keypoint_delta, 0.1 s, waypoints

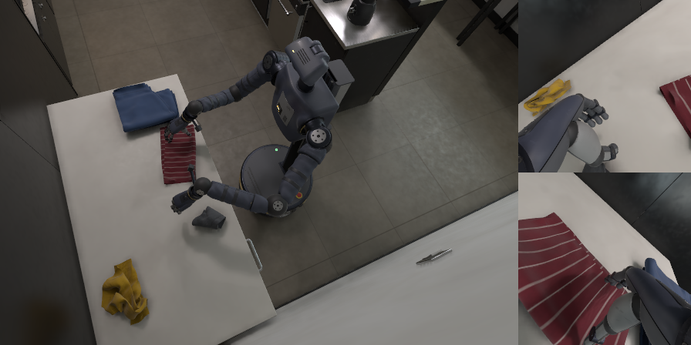R -264 1437 843, -1 100 -1, -91 -1 -40, 96, tips 15 -11 123, 21 103 125, 4 105 125, -12 106 121, -28 104 102. L -193 1368 463, 3 99 13, 91 -9 40, 44, tips 15 -17 124, 21 -77 125, 4 -76 125, -13 -77 122, -28 -79 109. Base. Camera 2252, 10 90 42, 99 -11 0

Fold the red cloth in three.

R501486496500500502501500499t500499499i500502499m500501500r500500500l500499500 L499500500498500498506500502t500500500i500500500m500501500r500500500l500501500 B500500500
